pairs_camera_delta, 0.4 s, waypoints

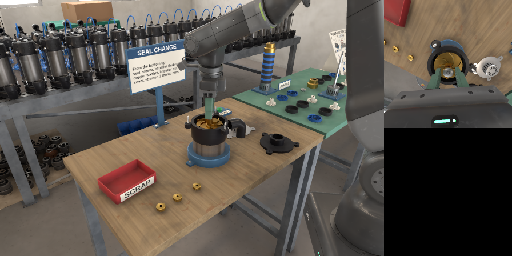R 55 -49 852, 1 87 48, 20 -48 86, 34. Camera 534, -1 -87 -49

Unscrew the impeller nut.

position x=+0 y=-1 z=-1 rotation rx=+0.4 ry=+47.7 rz=+26.4
